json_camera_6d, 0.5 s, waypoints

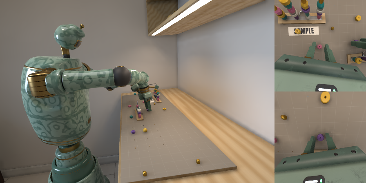R 75 113 977, 22 93 29, 29 22 -93, 36. L 48 40 1130, 55 83 14, -16 27 -95, 30. Base. Camera 391, -8 -96 -25
{"right": {"position": [0.075, 0.113, 0.977], "rotation": [0.931, -0.288, 0.226, 0.293, 0.216, -0.931], "gripper": 0.036}, "left": {"position": [0.048, 0.040, 1.130], "rotation": [0.821, -0.497, -0.281, -0.165, 0.265, -0.950], "gripper": 0.030}, "base": [0.000, 0.000, 0.000]}

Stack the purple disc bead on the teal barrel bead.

{"right": {"position": [0.076, 0.118, 0.978], "rotation": [0.931, -0.288, 0.225, 0.293, 0.220, -0.930], "gripper": 0.018}, "left": {"position": [0.047, 0.040, 1.130], "rotation": [0.821, -0.497, -0.281, -0.164, 0.265, -0.950], "gripper": 0.030}, "base": [0.000, 0.000, 0.000]}
